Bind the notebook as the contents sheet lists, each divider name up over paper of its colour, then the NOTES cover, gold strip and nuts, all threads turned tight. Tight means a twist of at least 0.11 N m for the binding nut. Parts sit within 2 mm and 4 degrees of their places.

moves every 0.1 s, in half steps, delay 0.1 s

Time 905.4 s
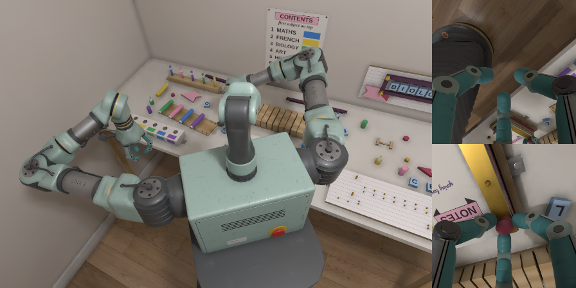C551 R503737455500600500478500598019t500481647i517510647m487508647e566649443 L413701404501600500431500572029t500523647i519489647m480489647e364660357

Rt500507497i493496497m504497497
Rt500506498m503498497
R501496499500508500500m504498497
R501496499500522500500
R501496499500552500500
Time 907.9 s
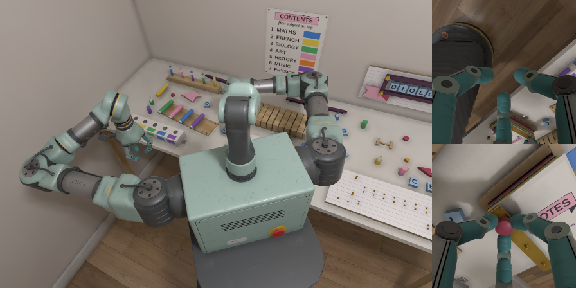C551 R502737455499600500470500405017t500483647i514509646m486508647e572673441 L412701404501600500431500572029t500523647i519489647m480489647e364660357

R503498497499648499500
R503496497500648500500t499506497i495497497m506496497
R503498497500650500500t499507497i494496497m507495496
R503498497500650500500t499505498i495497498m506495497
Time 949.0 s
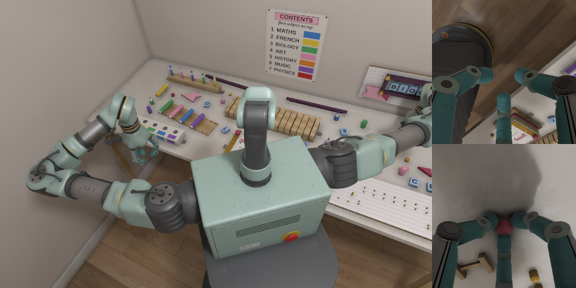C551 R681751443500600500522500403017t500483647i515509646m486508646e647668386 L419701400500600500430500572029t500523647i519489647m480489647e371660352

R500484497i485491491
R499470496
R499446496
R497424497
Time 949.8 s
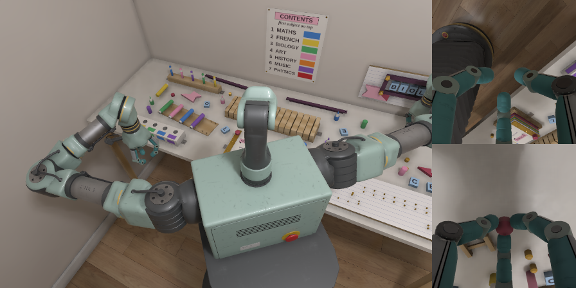C551 R681735443500600500523500403016t500484646i515508646m486508646e649661381 L419701400500600500430500572029t500523647i519489647m480489647e371660352

R499396496
R497414497
R497444497
hold
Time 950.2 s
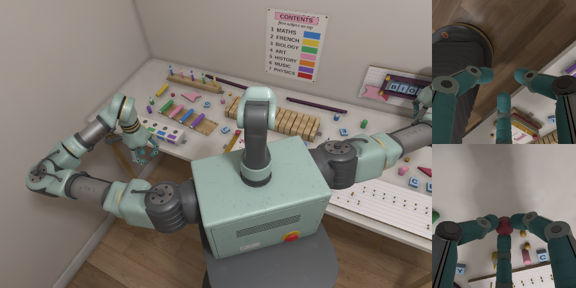C551 R681720443500600500523500403016t500484646i515508646m486508646e650658379 L419701400500600500430500572029t500523647i519489647m480489647e371660352

hold
hold
hold
R499496499
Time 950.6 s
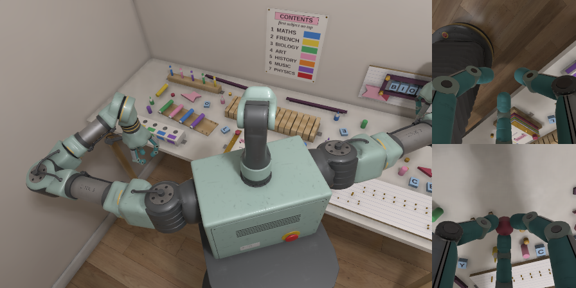C551 R681717443500600500522500403016t500484646i515508646m486508646e650658379 L419701400500600500430500572029t500523647i519489647m480489647e371660352

hold
B501503495
B502510485
B503517473
B504524462
Ri484492492 B506530452
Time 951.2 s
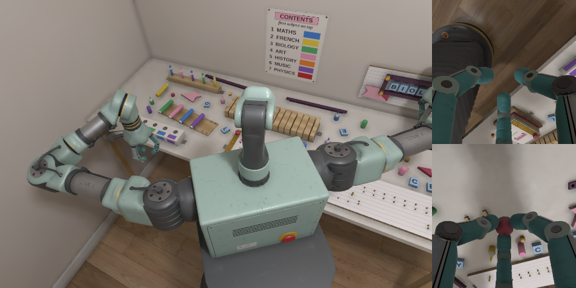C551 R683718434500600499517499402016t500484646i515508646m486508646e647658370 L419701405500600500434500575029t500523647i519489647m480489647e366660361

B507536443
B509541435
B510545428
B511548423
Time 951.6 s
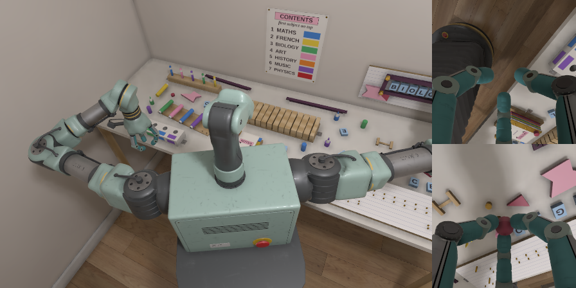C551 R682717404500600500500500400016t500484646i515509646m486508646e636658345 L417701420500600500448500585029t500523647i519489647m480489647e358660387

B511550419
B512551417
B512551417
B512551418
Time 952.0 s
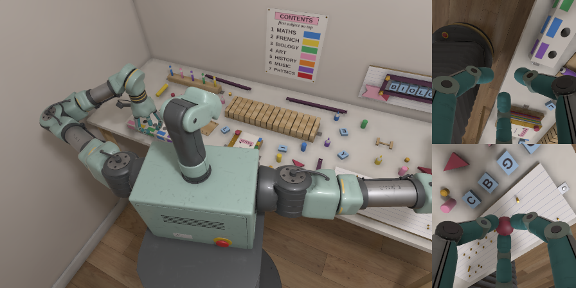C551 R674717363500600500477500403016t500484646i515509646m486508646e615658317 L420701440500600500469500595029t500523647i519489647m480489647e355660423

B511549421
B511547425
B510543431
B508539437
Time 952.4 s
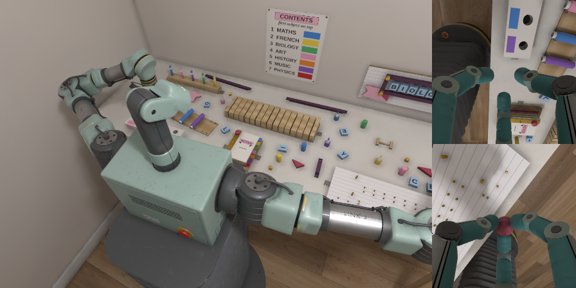C551 R657717327500600500456500410016t500484646i515509646m486508646e590658296 L427701459500600500491500600029t500523647i519489647m480489647e360660456

B507533446
Ri484492491m515491492 B505527456
B504521466
B502514477
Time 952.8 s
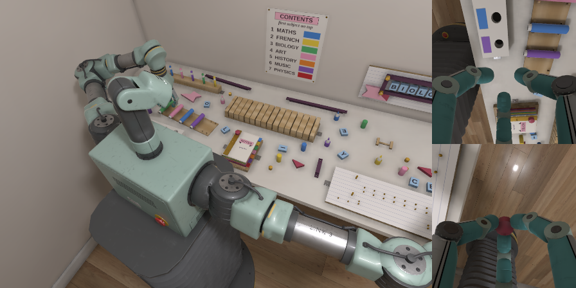C551 R642717306500600500443500418016t500485646i515509646m486508646e573658285 L434701471500600499506500600029t500523647i519489647m480489647e366660475

B501507489
hold
hold
hold
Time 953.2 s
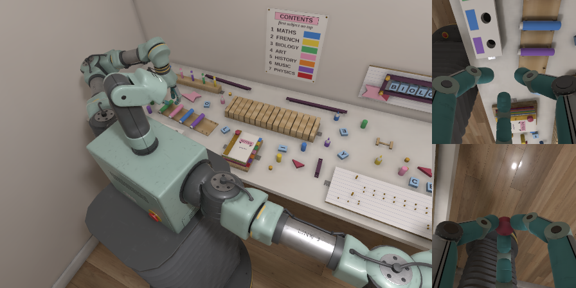C551 R639717302500600500441500419016t500485646i514509646m486508646e571658284 L435701473500600500509500600029t500523647i519489647m480489647e367660478

hold
hold
R484496509500494500500
R474498519500488500500
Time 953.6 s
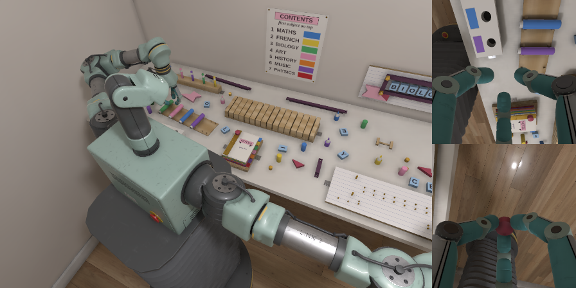C551 R639717302500600500441500419016t500485646i514509646m486508646e571658284 L436701473500600500509500600029t500523647i519489647m480489647e367660478

R454500538500478500500
R436500558500468500500
R417500576500458500500
R406502586500452500500
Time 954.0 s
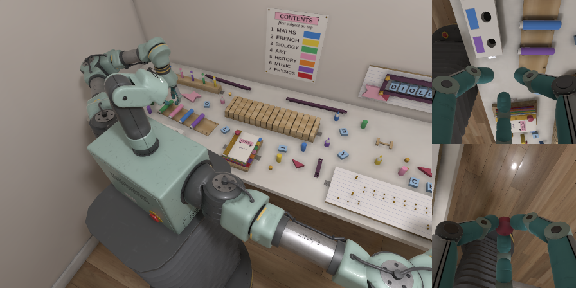C551 R633718308500600499451499413016t500485646i514509646m486508646e567657279 L436701472500600500509500600029t500523647i519489647m480489647e367660478

R398502593501448501500i485490491m516491491
R397502595501448501500
R395502596501446501500
R397502595501446501500
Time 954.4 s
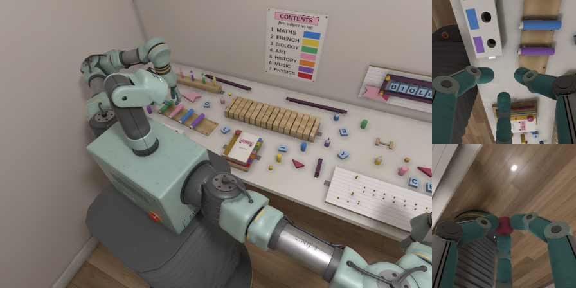C551 R618718322500600499476499403016t500484646i515508646m486508646e565656276 L435701473500600500509500600029t500523647i519489647m480489647e367660478

R397502595501446501500t500510495i487493493m513492493
R397502595501446501500t500509496i488494494m511493494
R397504595501446501500t500508496i489494494
R398502596501446501500
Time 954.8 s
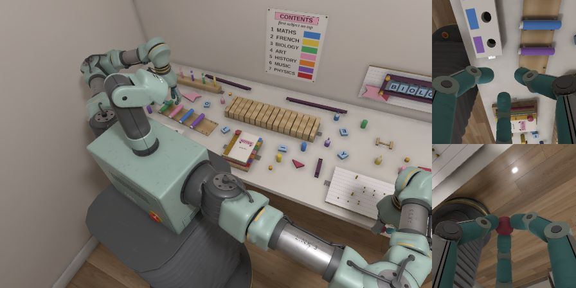C551 R603719337500600499504499400016t500484646i515508646m486508646e567656278 L435701473500600500509500600029t500523647i519489647m480489647e367660478

R398504596501446501500
R398502596501446501500
R397502595500446500500
R397502595500446500500e542522579
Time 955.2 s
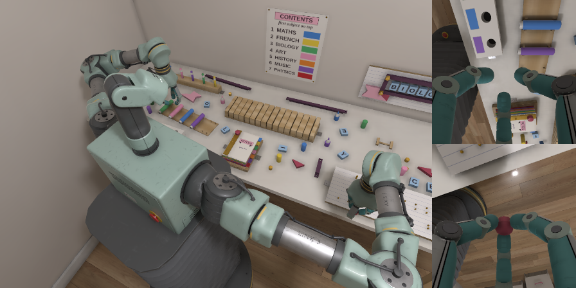C551 R588720352500600500532500405016t500484646i515508646m486508646e571659285 L435701473500600500509500600029t500523647i519489647m480489647e367660478

R397504595500448500500
R398502596501448501500
R398502596501446501500
R398502596501446501500
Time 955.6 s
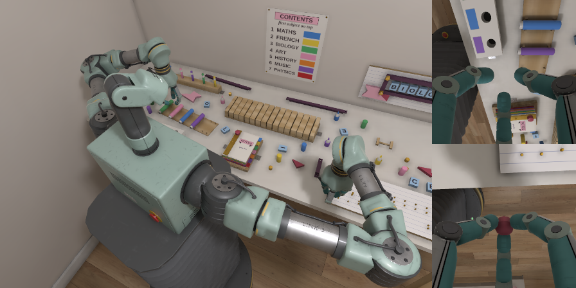C551 R573721367500600500557500418016t500484646i515508646m486508646e577663299 L435701473500600500509500600029t500523647i519489647m480489647e367660478

R397502595500446500500
R398502593500446500500
R398500593500446500500
R400500595501446501500
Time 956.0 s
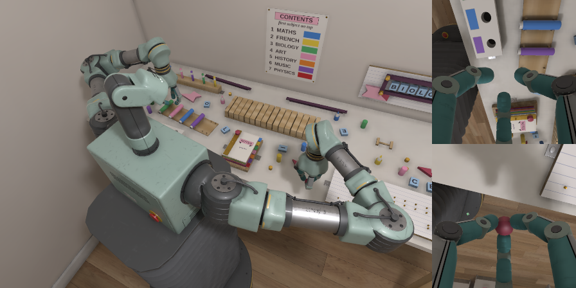C551 R558722382500600499578500438016t500484646i515508646m486508646e582666319 L435701473500600500509500600029t500523647i519489647m480489647e367660478

R398500596501446501500
R398500596501448501500
R398498593501448501500
R398498593501448501500
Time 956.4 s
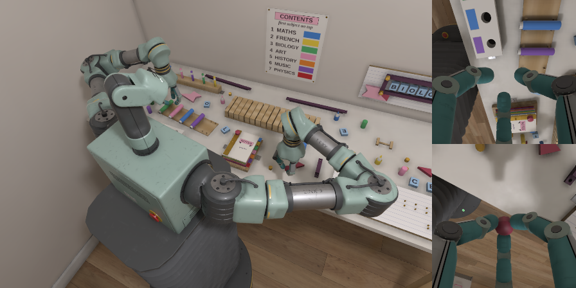C551 R543722397500600500593500462016t500484646i515508646m486508646e581668342 L435701473500600500509500600029t500523647i519489647m480489647e367660478

R398498593500446500500
R400498595501446499500
R400498595501446499500
R398498593503446500500
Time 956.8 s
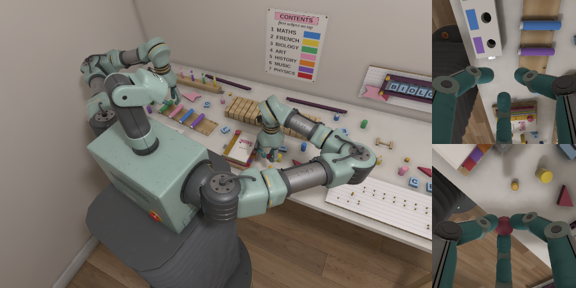C551 R527722412500600499599500489016t500484646i515508646m486508646e575667365 L435701473500600500509500600029t500523647i519489647m480489647e367660478

R398498593501446501500e429496628
R398498593501446501500e424492621
R401502593500446500500e413496618
R403506592500448500500
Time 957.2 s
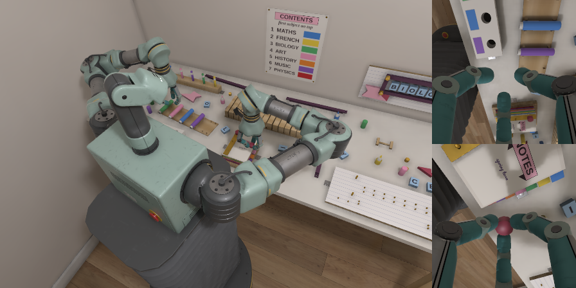C551 R512722427500600500598500518016t500484646i515508646m486508646e564666384 L435701473500600500509500600029t500523647i519489647m480489647e367660478

R408514587501452501500
R419522574501458501500
R445530549503470500500
R468532527501482499500
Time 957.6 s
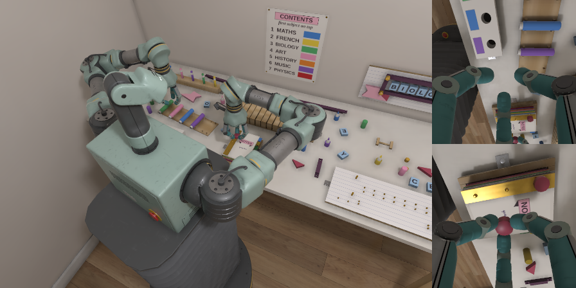C551 R498725441500600499591500542016t500484646i515508646m486508646e552666397 L435701473500600500509500600029t500523647i519489647m480489647e367660478

R487524510
hold
hold
R500500497501500501500
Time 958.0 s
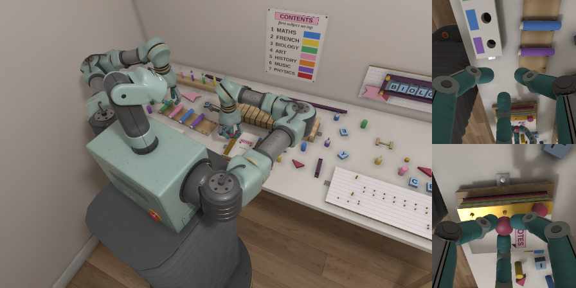C551 R496729443501600500588500547016t500484646i515508646m486508646e550667399 L435701473500600500509500600029t500523647i519489647m480489647e367660478

hold
R500498497
hold
R499502499
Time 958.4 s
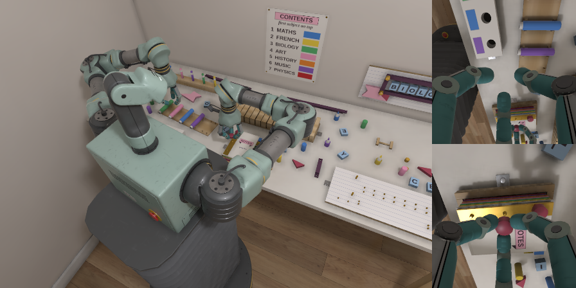C551 R496729443500600500588500547016t500484646i515508646m486508646e550668399 L435701473500600500509500600029t500523647i519489647m480489647e367660478

R499506499
R500510500t500509496i490494495m510494495
R500512500
R501514499
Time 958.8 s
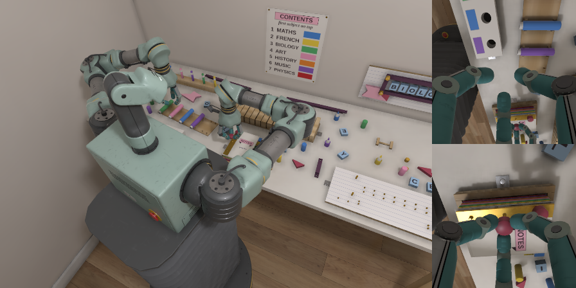C551 R496730443500600500588500547016t500484646i515508646m486508646e550669399 L435701473500600500509500600029t500523647i519489647m480489647e367660478

R502514496
R502514496
R502514496
R502514496
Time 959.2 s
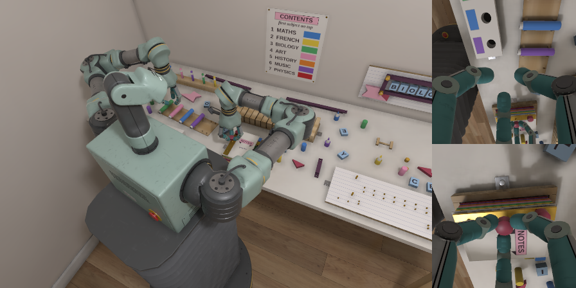C551 R496733443500600500588500547016t500484646i515508646m486508646e550670399 L435701473500600500509500600029t500523647i519489647m480489647e367660478

R500514497
R501512499
R501512499
R500510497
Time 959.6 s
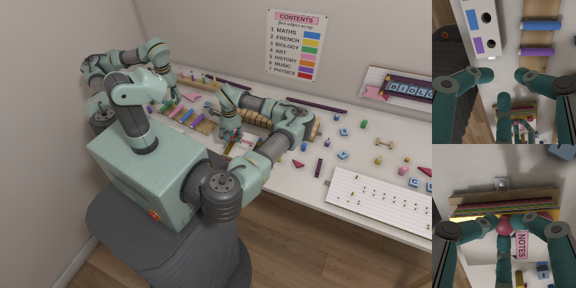C551 R496735443500600500588500547016t500484646i515508646m486508646e550672398 L435701473500600500509500600029t500523647i519489647m480489647e367660478

R500510497
R500498497t500510495i489494494m511493494
Ri488493493m512493494
hold
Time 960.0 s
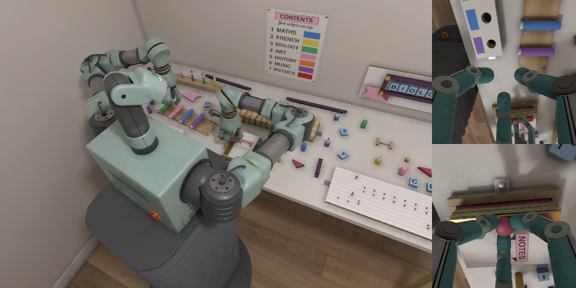C551 R496736443500600500588500547016t500484646i515508646m486508646e550672398 L435701473500600500509500600029t500523647i519489647m480489647e367660478

hold
hold
hold
Rt500509496i489494495m510494495
